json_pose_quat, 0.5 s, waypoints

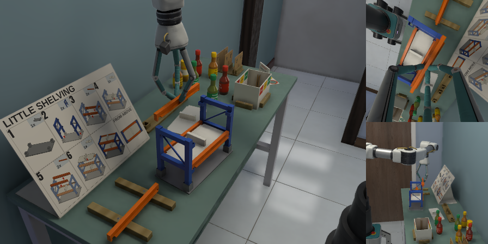R 538 -44 213, -6 -4 -100, 99 -12 -5, 6, tips 0 -14 199, 6 5 198, -4 5 198. Base. Camera 126 614 636, 43 -72 -55, -86 -51 0
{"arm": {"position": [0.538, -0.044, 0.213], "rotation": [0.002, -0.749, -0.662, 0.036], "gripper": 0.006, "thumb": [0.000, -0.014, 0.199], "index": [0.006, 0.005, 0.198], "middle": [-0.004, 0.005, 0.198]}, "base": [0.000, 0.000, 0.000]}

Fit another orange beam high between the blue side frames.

{"arm": {"position": [0.529, -0.053, 0.212], "rotation": [0.005, -0.749, -0.661, 0.042], "gripper": 0.001, "thumb": [0.000, -0.004, 0.196], "index": [-0.001, 0.000, 0.195], "middle": [0.003, -0.002, 0.194]}}
